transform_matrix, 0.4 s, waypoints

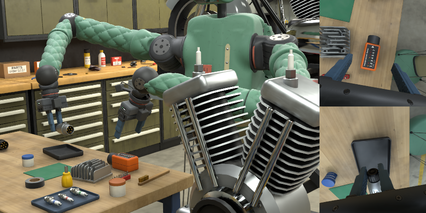R 482 -551 101, 8 20 -98, -93 36 0, 23. L 585 -168 137, -16 -44 -89, -95 32 1, 85. Camera 1997 638 517, -89 -43 -18, -43 90 -3
right matrix: -0.347 -0.935 0.075 0.482 -0.914 0.355 0.198 -0.551 -0.212 0.000 -0.977 0.101; gripper: 0.023
left matrix: -0.285 -0.946 -0.156 0.585 -0.839 0.325 -0.436 -0.168 0.463 0.007 -0.886 0.137; gripper: 0.085

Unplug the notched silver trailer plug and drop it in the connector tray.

right matrix: -0.348 -0.934 0.076 0.484 -0.913 0.356 0.200 -0.553 -0.214 0.000 -0.977 0.051; gripper: 0.000
left matrix: -0.296 -0.943 -0.151 0.585 -0.838 0.332 -0.433 -0.168 0.459 -0.002 -0.888 0.137
